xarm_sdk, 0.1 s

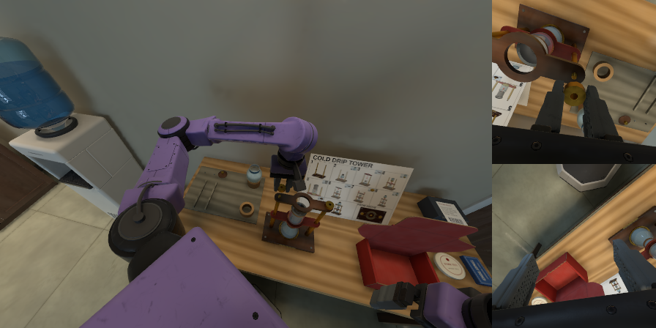R 281 -159 414, 0 0 -100, 0 100 0, 94. L 413 176 342, 0 0 -100, -60 80 0, 27. Base. Head 43 48. Camera 108 53 793, 49 46 -74, 68 -73 0
right.set_servo_cartesian([280.7, -159.5, 414.3, 180.0, 0.0, 180.0])
right.set_gripper_position(850)
left.set_servo_cartesian([412.7, 176.3, 341.8, -179.9, -0.1, -143.0])
left.set_gripper_position(245)
base.move(0.0, 0.0, 0.0)
head.move(43.0, 47.9)

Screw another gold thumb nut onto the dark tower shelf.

right.set_servo_cartesian([280.7, -159.1, 414.3, 180.0, 0.0, 179.9])
left.set_servo_cartesian([409.8, 173.6, 320.7, -180.0, -0.1, -143.1])
left.set_gripper_position(195)
